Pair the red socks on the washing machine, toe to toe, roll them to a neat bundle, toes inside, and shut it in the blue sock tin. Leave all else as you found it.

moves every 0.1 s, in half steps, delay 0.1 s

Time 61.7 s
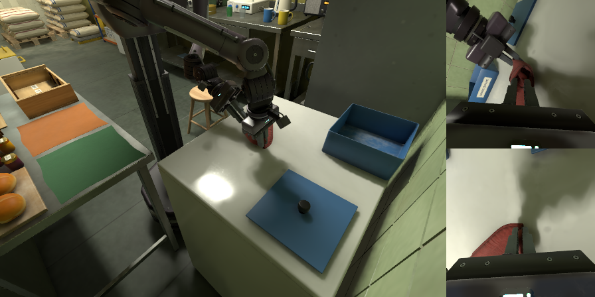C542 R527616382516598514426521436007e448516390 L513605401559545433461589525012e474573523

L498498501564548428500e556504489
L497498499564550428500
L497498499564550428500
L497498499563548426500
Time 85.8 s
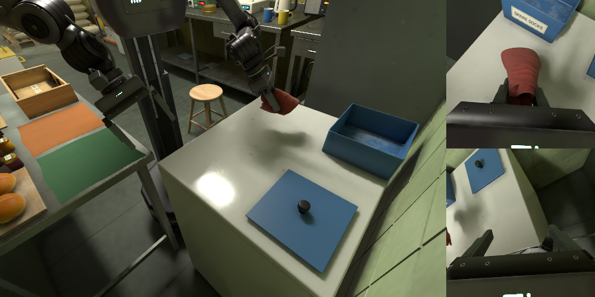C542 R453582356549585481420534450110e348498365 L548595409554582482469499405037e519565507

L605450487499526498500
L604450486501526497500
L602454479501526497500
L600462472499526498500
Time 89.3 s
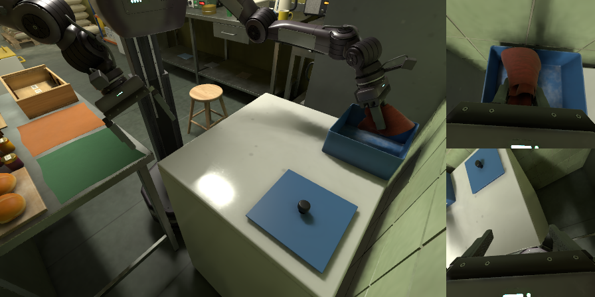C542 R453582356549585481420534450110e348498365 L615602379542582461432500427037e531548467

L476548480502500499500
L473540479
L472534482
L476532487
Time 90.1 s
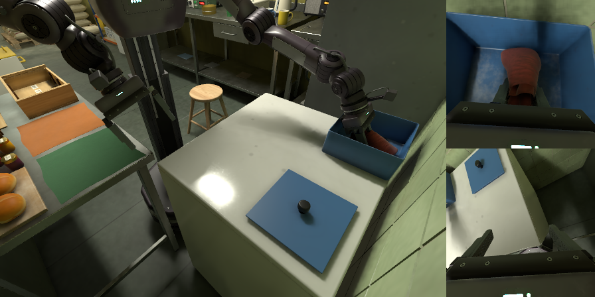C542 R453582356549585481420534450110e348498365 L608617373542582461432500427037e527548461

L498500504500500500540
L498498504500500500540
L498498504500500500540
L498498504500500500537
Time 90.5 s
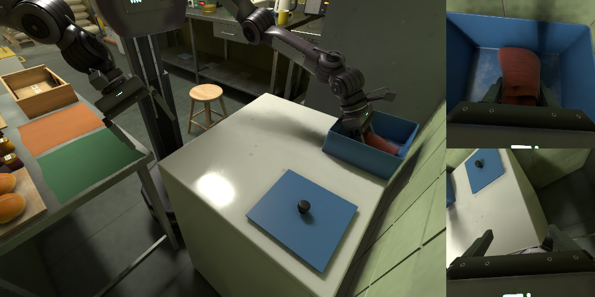C542 R453582356549585481420534450110e348498365 L607617373542582461432501427077e527548460

L498498504
hold
hold
hold
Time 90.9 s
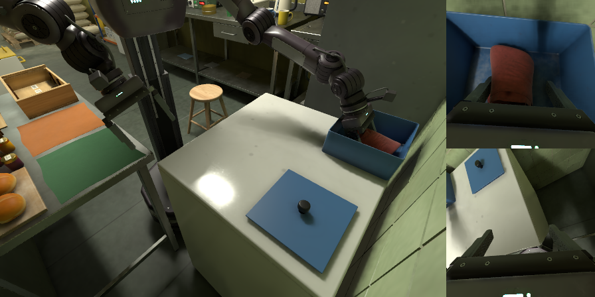C542 R453582356549585481420534450110e348498365 L607617373542582461432501427100e527548460

hold
hold
hold
L499498506
hold
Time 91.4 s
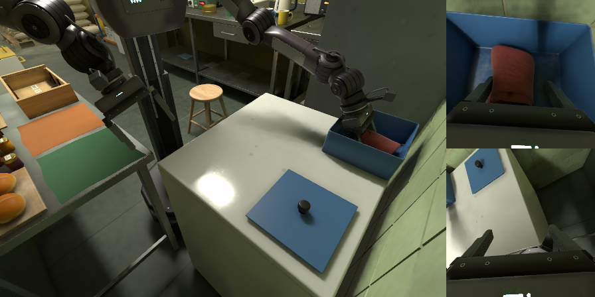C542 R453582356549585481420534450110e348498365 L607617373542582461432501427100e527548461

hold
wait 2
L494486509
L488470512
L486448516498500501500
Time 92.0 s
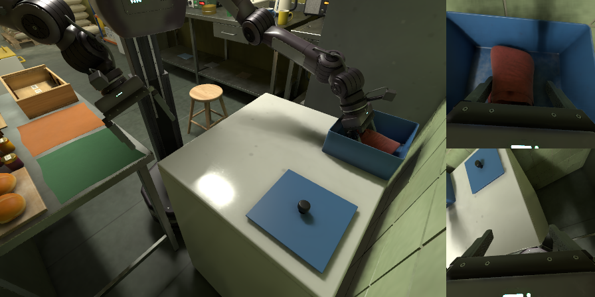C542 R453582356549585481420534450110e348498365 L606614374542582462432501427100e527551464

L481432519498500501480
L479424523500502500500e493522528
L479424523500508500460e493516519
L487428524498522501460e497506511
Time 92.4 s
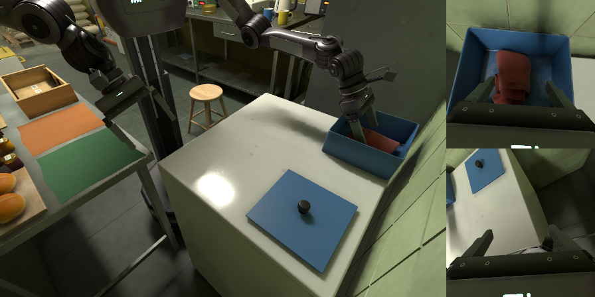C542 R453582356549585481420534450110e348498365 L603601378542582460431500428093e526556472

L493436528498532501470
L496454524500530500500
L499468517500524500500
L501484509500514500500
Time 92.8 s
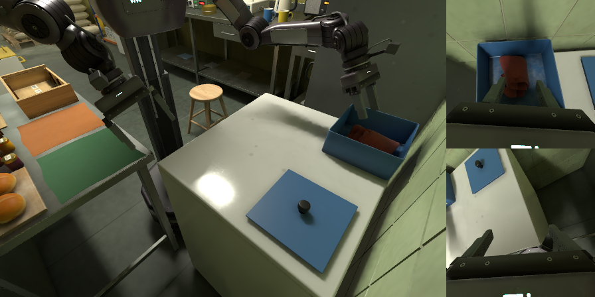C542 R453582356549585481420534450110e348498365 L602589383533581452418500443056e527556473

L499494503
hold
hold
hold
hold
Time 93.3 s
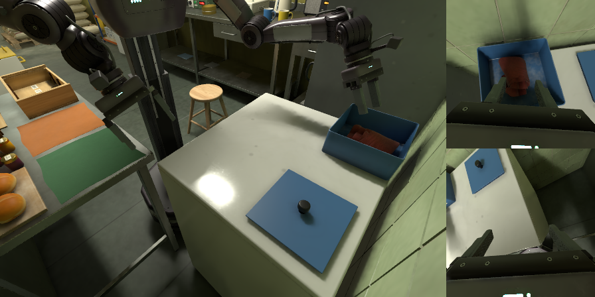C542 R453582356549585481420534450110e348498365 L602587383531582451416500446056e527555473

hold
hold
L498498501
L500498500
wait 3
B500500496
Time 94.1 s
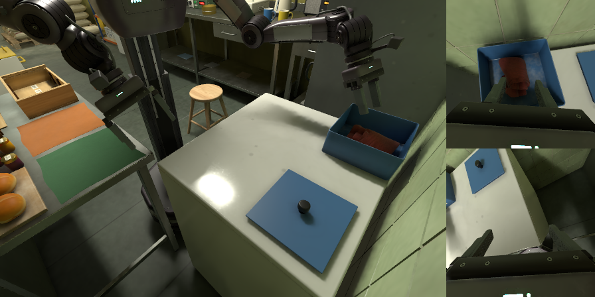C542 R453582356549585481420534450110e348498365 L602587383531582451416500446056e527555472

B500500483
B500500465
B500500450
L493496500500500500500 B500500441
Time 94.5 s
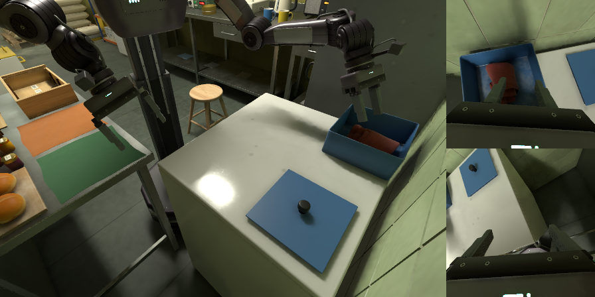C542 R442582354546585476416534458110e338498373 L593588366526582448411500455056e526555462

B500500438
B500500440
B500500449
B500500462
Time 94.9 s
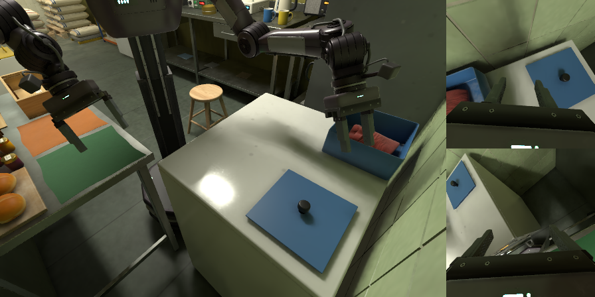C542 R419582352542585468410534474110e320498390 L569587337517582445404500471056e522555444

B500500479
hold
hold
hold
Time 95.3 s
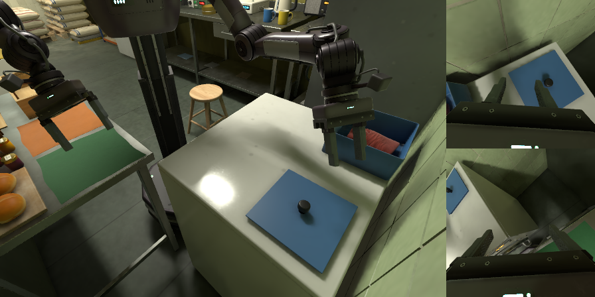C542 R414582353541585467409534477110e317498393 L564587332515582444403500475056e521555440

hold
hold
hold
L470512490496492498497
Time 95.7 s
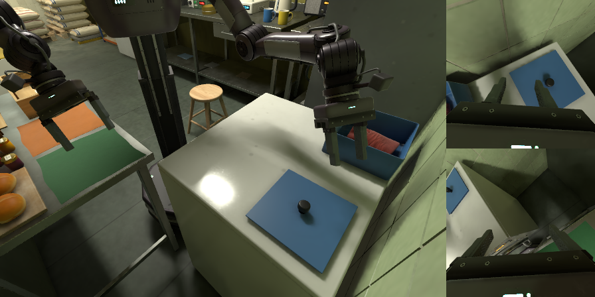C542 R414582353540585467409534477110e317498393 L564587332515581444404500474056e521555440

L441528477491484496496
L428534471491480496500
L429530473491480496497
L429530473489482497500
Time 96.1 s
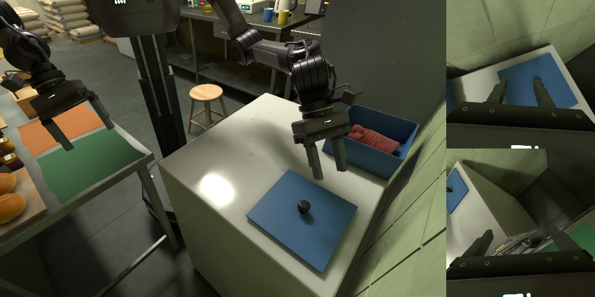C542 R414582353540585467409534477110e317498393 L551594326525578442408500462050e517560444

L436530476491484496500e481512500
L462518488493490497500
L487504498
hold
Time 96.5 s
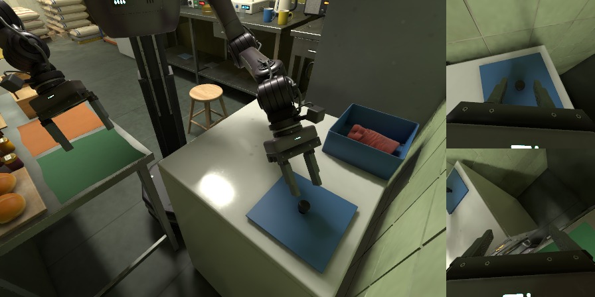C542 R414582352540585467409534477110e317498393 L542598322531574440411500455050e514562445

hold
hold
hold
L500512500500498500500
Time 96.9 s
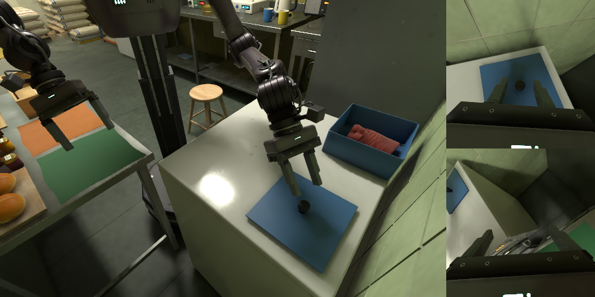C542 R414582353540585467409534477110e317498393 L542598322530574440411500455050e514562445

L502530499
L505544497
L507552496
L506548494
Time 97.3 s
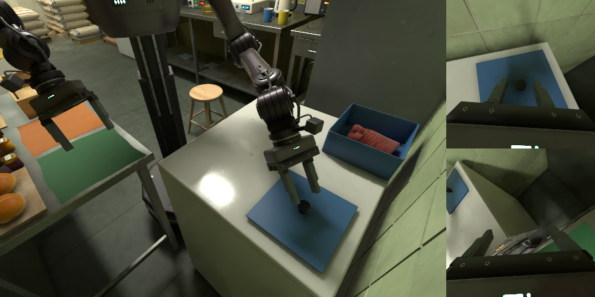C542 R414582353540585467409534477110e317498393 L543608321531574441411500454050e514562444

L504536495
L504522495500500500500
L502514496
L500506500
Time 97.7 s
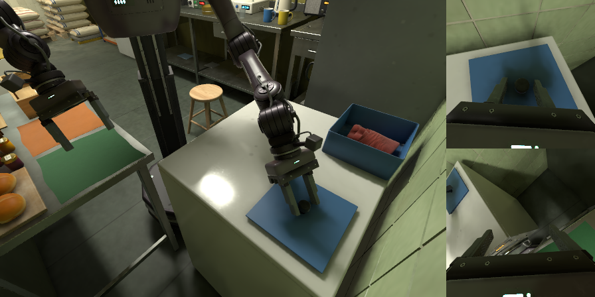C542 R414582353540585467409534477110e317498393 L544614319531574441411500454050e513561441

hold
hold
L502498503500500500460
L501498502500500500460
L501498502500500500460
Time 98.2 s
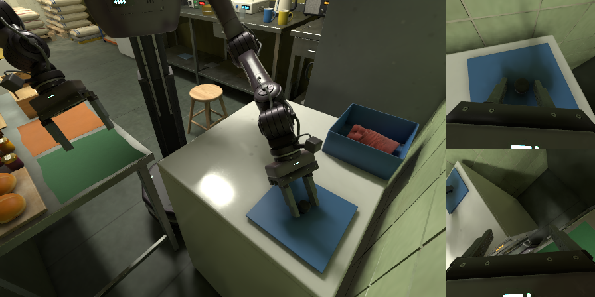C542 R414582353540585467409534477110e317498393 L544614319531574441411500454050e513560441

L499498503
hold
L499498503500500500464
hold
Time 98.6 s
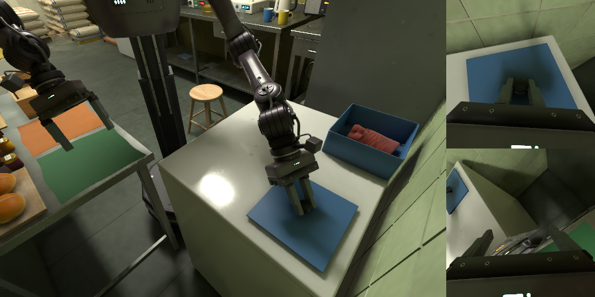C542 R414582353540585467409534477110e317498393 L544614319531574441411500454027e513560441

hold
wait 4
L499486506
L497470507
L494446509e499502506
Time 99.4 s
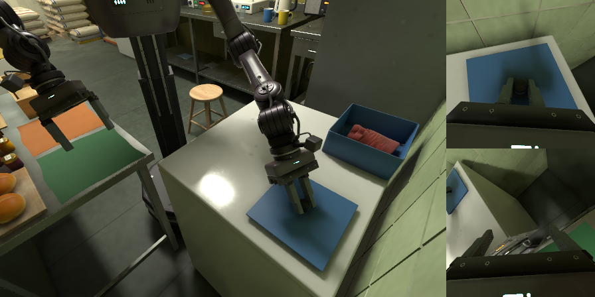C542 R414582352540585467409534477110e317498393 L543612320531575441411500454027e514561442

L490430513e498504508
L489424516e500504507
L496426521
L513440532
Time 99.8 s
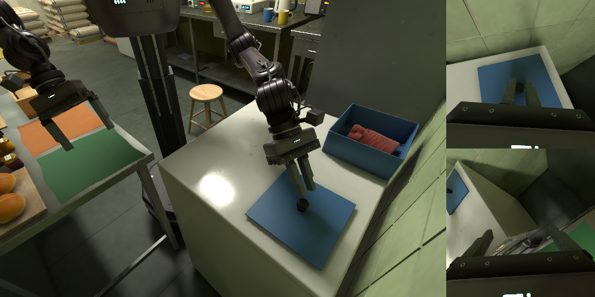C542 R414582353540585467409534477110e317498393 L541596323531574441411500454003e514562445

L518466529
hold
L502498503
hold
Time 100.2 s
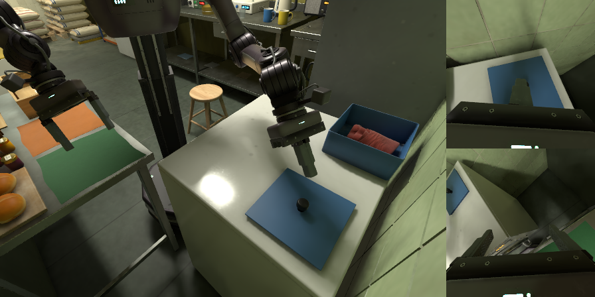C542 R414582353540585467409534477110e317498393 L544592326531575441411500454000e515563447

L498502501500500500540
L494520499500500500540
L491540494500500500540
L490550492500500500540
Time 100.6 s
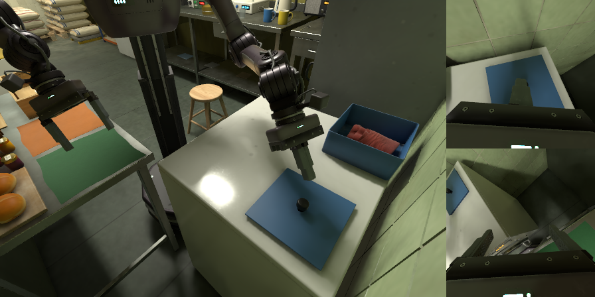C542 R414582353540585467409534477110e317498393 L543596325531575441411500454008e515563447

L492546491497500499540
L495526496497500499528
hold
hold
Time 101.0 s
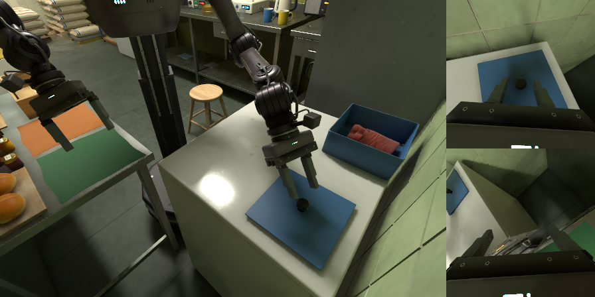C542 R414582352540585467409534477110e317498393 L542603324531574440411500454050e515563447

hold
L499500503
hold
hold
L499500503
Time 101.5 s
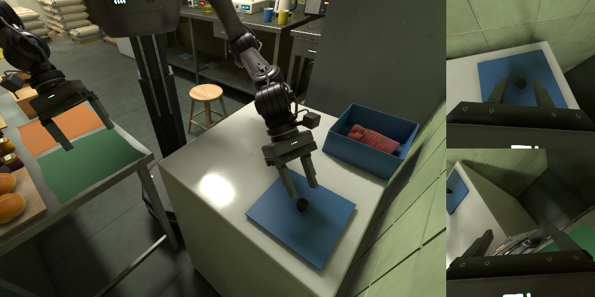C542 R414582352540585467409534477110e317498393 L542603324531574440411500454050e515563447

hold
hold
hold
L502508499
L503518498501498502500
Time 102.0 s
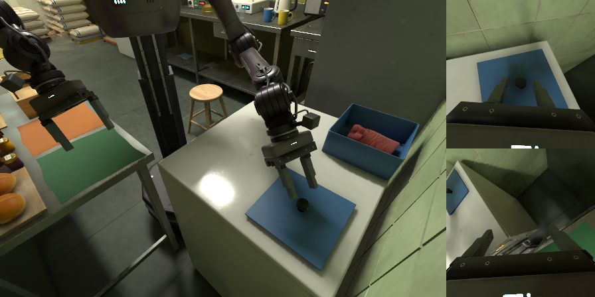C542 R414582353540585467409534477110e317498393 L542604324531574440411500454050e515563447

L506528494
L506534491
L505530492
L504522495
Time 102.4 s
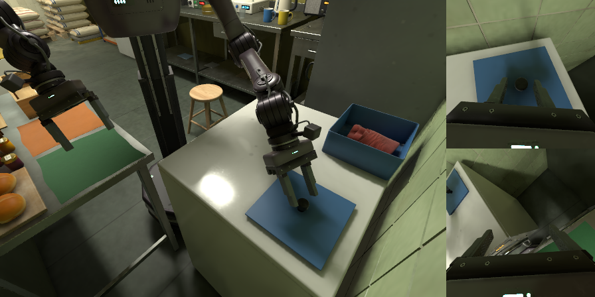C542 R414582352540585467409534477110e317498393 L543610322531575441412500453050e514562444

L503516498
L502510499
L500504500
hold
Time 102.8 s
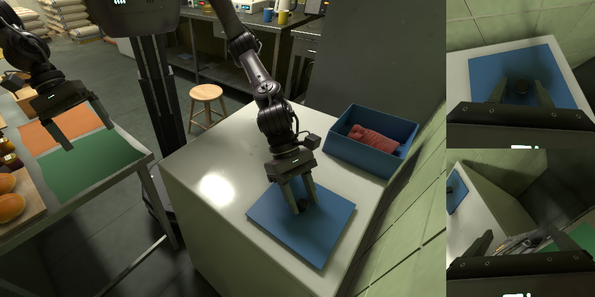C542 R414582353540585467409534477110e317498393 L543614321531575441412500453050e514561442

hold
L499498503500500500460
L500498504500500500460
L499498503500500500460e491500494
L501498502500500500460
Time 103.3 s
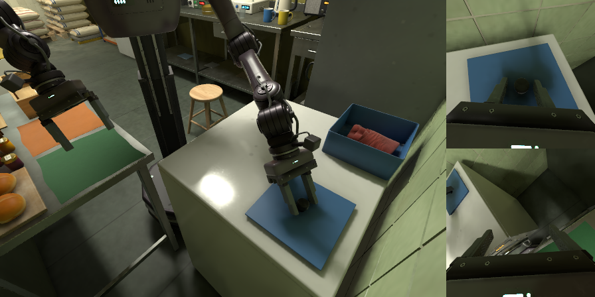C542 R414582353540585467409534477110e317498393 L543614321531575441412500453037e513561442

L499498503500500500470
hold
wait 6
L502498503
L502496503
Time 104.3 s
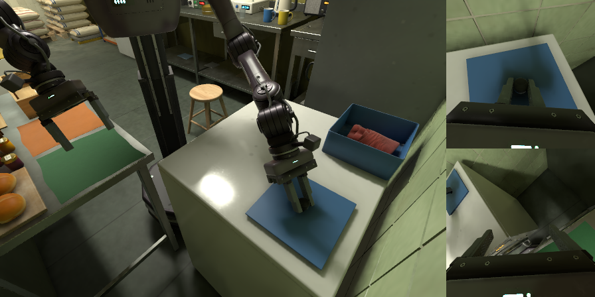C542 R414582353540585467409534477110e317498393 L543614321531575441412500453027e513561442

hold
hold
L499484503
L497470507
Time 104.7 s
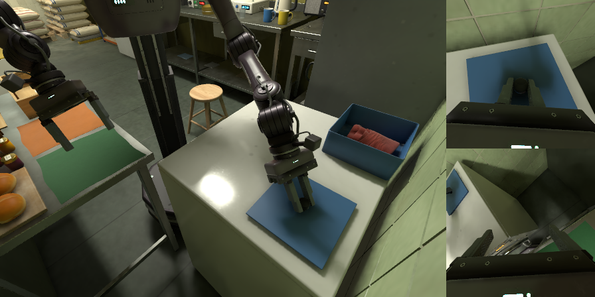C542 R414582352540585467409534477110e317498393 L543613321531575441412500453027e513561443

L492450510
L488432512
L491422515
L496424521e499504506
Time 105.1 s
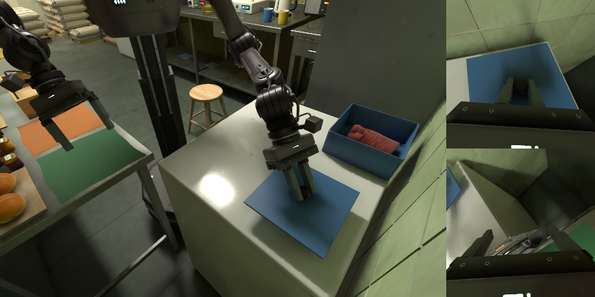C542 R414582353540585467409534477110e317498393 L541598324531575441412500453027e515562446

L513436532e498508513
L528454546e503510524
L549472561501500497500e508512535
L565484571e507514542
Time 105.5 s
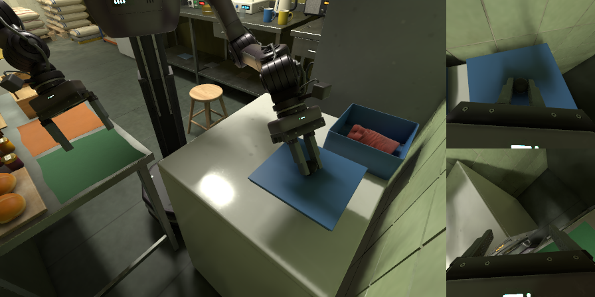C542 R414582352540585467409534477110e317498393 L549589334532575441411501453027e515565452

L569490575499500498500e506512544
L570490576499500498500e505510542
L568492576501500497500e504508537
L568492576e503506531
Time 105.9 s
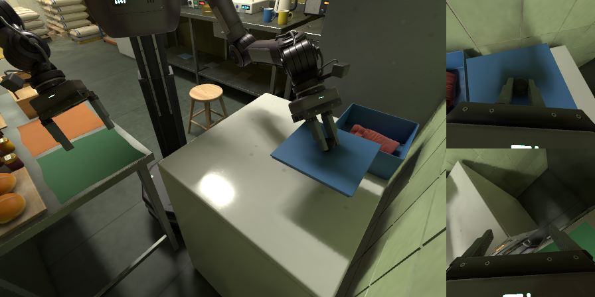C542 R414582353540585467409534477110e317498393 L563588349533574441411502454027e516568462

L569490575501498497500e503504528
L569490575500500496500e505500527
L566492572501500497500e507498524
L560492567501498497500e512496519
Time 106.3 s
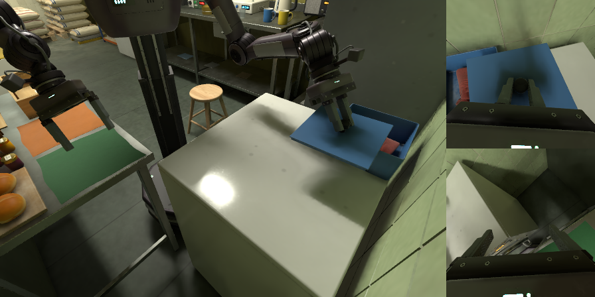C542 R414582353540585467409534477110e317497393 L578586365534573441412504454027e516568469

L544492548e510498513
L526494531
L512496516
hold
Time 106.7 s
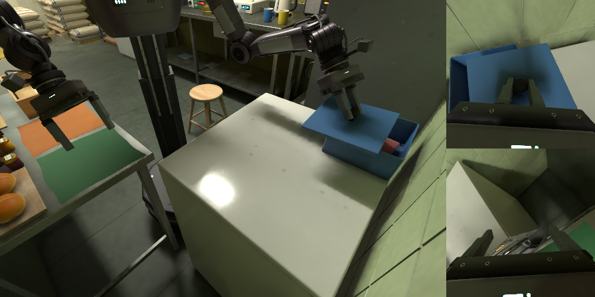C542 R415582353540585467409534477110e317498393 L585586373535573442412505453027e518568471

hold
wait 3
L497496502
L496496500
hold
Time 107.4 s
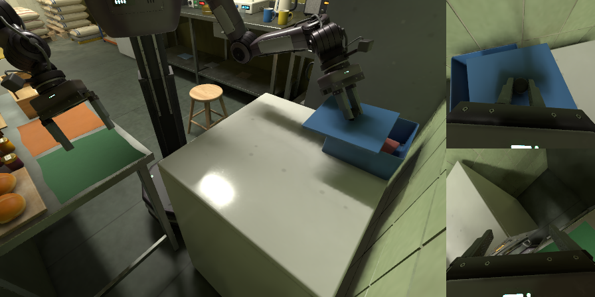C542 R415582353540585467409534477110e317498393 L585586373535573442412505453027e518568471

hold
hold
L528500507
L557506512499502498500
L569508514e532478492
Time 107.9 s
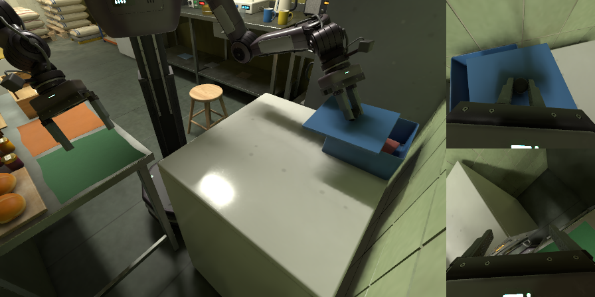C542 R414582353540585467409534477110e317498393 L589586373535573442412505453027e521566471

L569508514e529478487
L567506513e532474487
L559506513e533474489
L536502509
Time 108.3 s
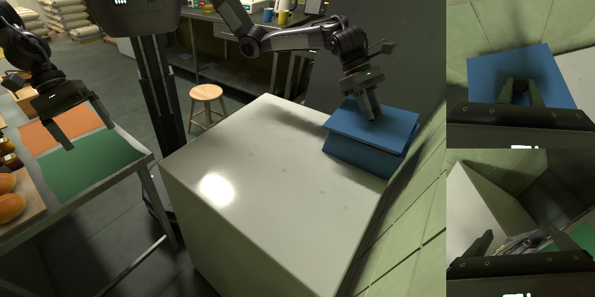C542 R415582353540585467409534477110e317498393 L605589375535573441412505454027e528561469

hold
L498496504
hold
L497496502
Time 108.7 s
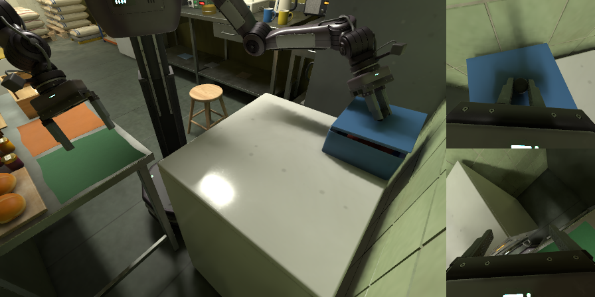C542 R415582353540585467409534477110e317498393 L608589376535573441412505454027e529560469

hold
L497500502
L497504502
L496508500
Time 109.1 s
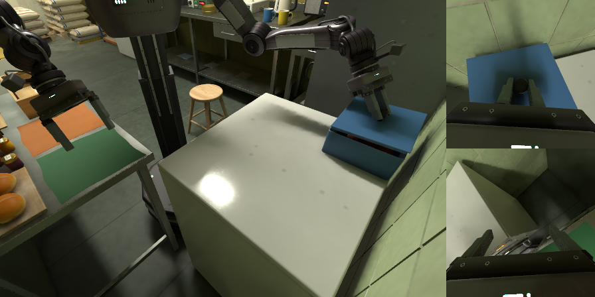C542 R415582353540585467409534477110e317498393 L608590376535573441412505453027e528560469

L496510500
L496508500e507494507
L494502501e511492510
L492498502e506494506
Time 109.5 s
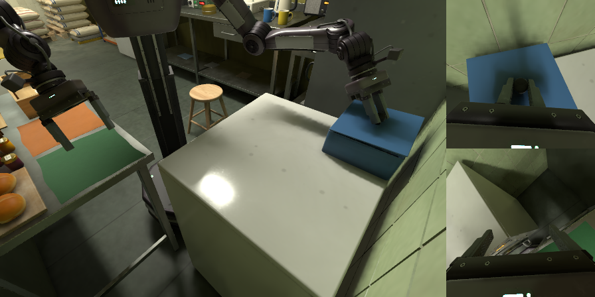C542 R415582353540585467409534477110e317498393 L607592376535573441412505454027e529560471

L489498502
L492500502499500503500
L497506502500500507500
L501508502500500507500
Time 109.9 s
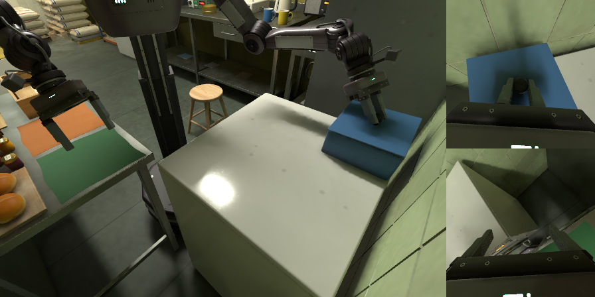C542 R415582353540585467409534477110e317497393 L606593376533574441411503454027e530559470

L501508502499500506500
L499504503
L499500503500500500500
hold
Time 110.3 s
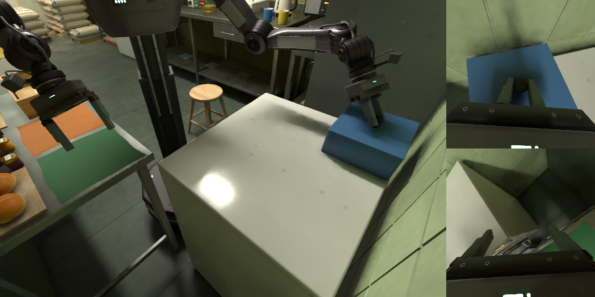C542 R415582353540585467409534477110e317497393 L607595376531574441411500454027e530559469

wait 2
L497498502500500500533
L497500502
hold
L498498501
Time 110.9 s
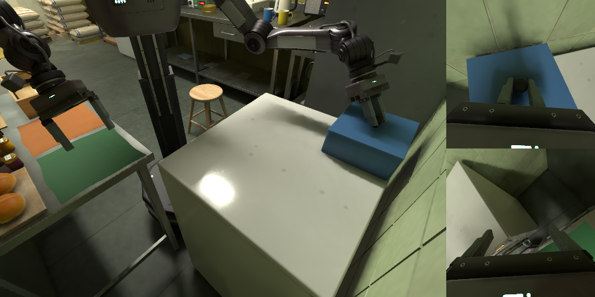C542 R415582353540585467409534477110e317497393 L607595376531574441411500454041e530559470

hold
hold
hold
L498492504
L495484508500500500508
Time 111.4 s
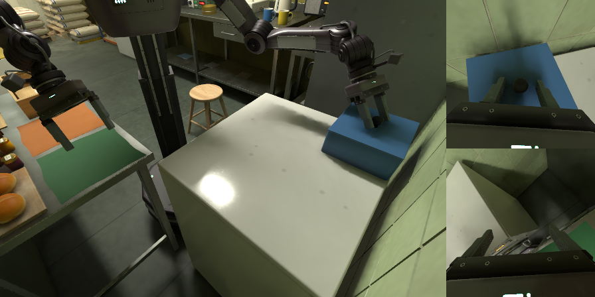C542 R415582353540585467409534477110e317497393 L607595376531574441411500454060e530559470

L492472514
L489456521500500500517
L483442529e499502503
L478430537500500500520e498504501
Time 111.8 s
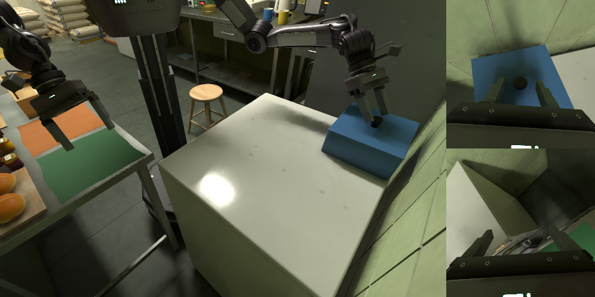C542 R415582353540585467409534477110e317497393 L605588379531574441411500454062e530559471

L475428543
L476430545
L481442538e518484515
L485458526e524478523
